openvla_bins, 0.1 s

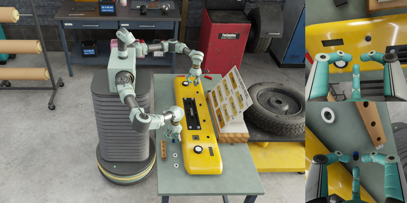R 140 248 1786, -2 76 65, -52 -57 64, 30, tips 0 -23 133, 20 11 133, -20 12 132. L 326 -146 2109, -2 76 65, 43 59 -68, 22, tips 0 19 132, 16 -9 132, -17 -9 132. Base. Camera 1382, 2 -76 -65

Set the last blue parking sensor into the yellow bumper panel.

128 128 128 128 128 128 54 128 128 128 128 128 128 128 128 128 128 128 128 128 128 128 41 128 128 128 128 128 128 128 128 128 128 128 128
